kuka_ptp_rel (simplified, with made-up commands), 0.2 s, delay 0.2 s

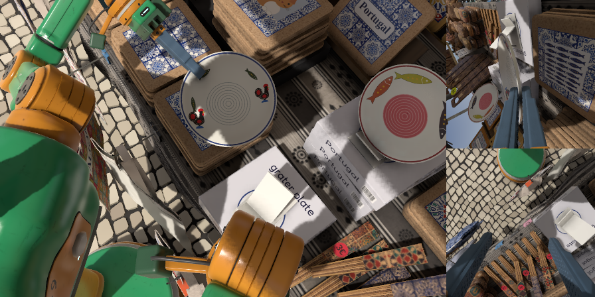R joints 117 0 -83 72 -65 104 -103, 328 27 1072, 0 0 -100, 0 100 0, 80. L joints -43 22 90 106 110 -100 13, 192 383 963, 80 -34 -50, -37 40 -84, 5. Torso joints 785. Camera 310 -27 1600, -6 40 -92, 98 20 2

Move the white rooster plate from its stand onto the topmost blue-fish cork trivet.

R: PTP_REL {A1 -0.01, A2 -0.04, A3 -0.01, A4 -0.07, A5 -0.01, A6 0.01, A7 -0.04}
L: PTP_REL {A1 0.46, A2 -5.78, A3 1.25, A4 -0.59, A5 -0.33, A6 1.68, A7 0.94}
L: GRIP(0.1)
